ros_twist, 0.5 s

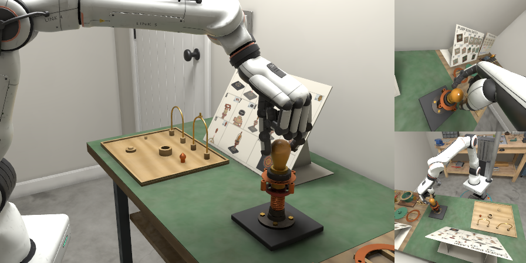R 699 -2 202, -2 1 -100, 85 -53 -2, 9, tips -4 45 177, 47 88 178, 9 63 98, -14 59 88, -30 58 79. Camera 477 -853 554, 5 94 -35, 100 -6 -1

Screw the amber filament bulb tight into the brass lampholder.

twist: {linear: {x: 0.000, y: 0.000, z: 0.000}, angular: {x: 0.00, y: 0.00, z: 0.00}}
gripper: {position: 0.002}
thumb: {thumb_x: 0.020, thumb_y: 0.000, thumb_z: 0.000}
index: {index_x: -0.017, index_y: -0.003, index_z: -0.002}
middle: {middle_x: 0.000, middle_y: 0.000, middle_z: 0.000}
ring: {ring_x: 0.000, ring_y: 0.000, ring_z: 0.000}
little: {little_x: 0.000, little_y: 0.000, little_z: 0.000}
